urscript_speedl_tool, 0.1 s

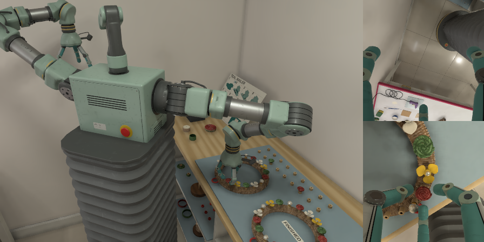R 207 768 883, 0 100 0, -79 0 -61, 38, tips 0 -27 147, 23 13 147, -23 13 147. L -508 340 1204, 0 100 0, 94 0 -34, 142, tips 0 82 147, 71 -41 147, -71 -41 147. Base. Camera 1657, 0 48 88, 100 1 0

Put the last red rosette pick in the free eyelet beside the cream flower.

speedl(in_tool([0.086, -0.095, -0.031, -0.01, 0.00, 0.22]), a=5) # right
rq_move(187) # right
set_thumb([0.000, 0.000, 0.000]) # right
set_index([0.000, 0.000, 0.000]) # right
set_middle([0.000, 0.000, 0.000]) # right
speedl(in_tool([0.000, 0.000, 0.000, 0.00, 0.00, 0.00]), a=5) # left
rq_move(0) # left
set_thumb([0.000, 0.000, 0.000]) # left
set_index([0.000, 0.000, 0.000]) # left
set_middle([0.000, 0.000, 0.000]) # left
set_base([0.000, 0.000, 0.00])
